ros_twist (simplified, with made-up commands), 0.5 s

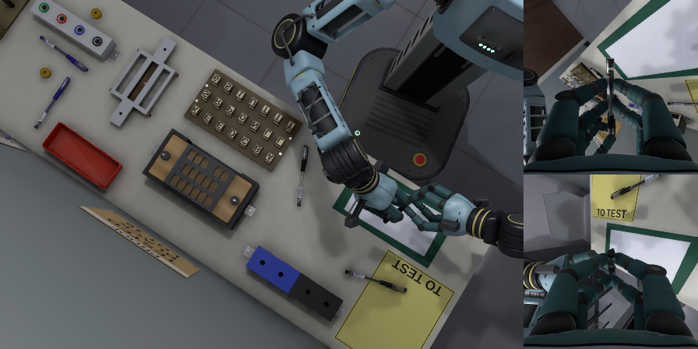R 447 -60 168, 11 66 -74, -2 -74 -67, 4, tips 19 -9 130, 19 11 131, -19 5 130, -19 -5 130. L 408 -16 126, -2 -74 -67, 72 45 -53, 3, tips 19 9 131, 19 -11 131, -19 -10 130, -19 10 130. Base. Camera 594 -286 1186, -10 -5 -99, -40 91 -1

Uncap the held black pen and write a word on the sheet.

right_twist: {linear: {x: 0.032, y: -0.023, z: 0.024}, angular: {x: 0.00, y: 0.00, z: 0.00}}
right_gripper: {position: 0.000}
right_thumb: {thumb_x: 0.000, thumb_y: 0.021, thumb_z: -0.016}
right_index: {index_x: 0.000, index_y: -0.025, index_z: -0.031}
right_middle: {middle_x: 0.000, middle_y: -0.025, middle_z: -0.031}
right_ring: {ring_x: 0.000, ring_y: 0.025, ring_z: -0.033}
left_twist: {linear: {x: 0.000, y: 0.000, z: 0.000}, angular: {x: 0.00, y: 0.00, z: 0.00}}
left_gripper: {position: 0.000}
left_thumb: {thumb_x: 0.000, thumb_y: 0.000, thumb_z: 0.000}
left_index: {index_x: 0.000, index_y: 0.000, index_z: 0.000}
left_middle: {middle_x: 0.000, middle_y: 0.000, middle_z: 0.000}
left_ring: {ring_x: 0.000, ring_y: 0.000, ring_z: 0.000}
cmd_vel: {linear: {x: 0.000, y: 0.000}, angular: {z: 0.000}}
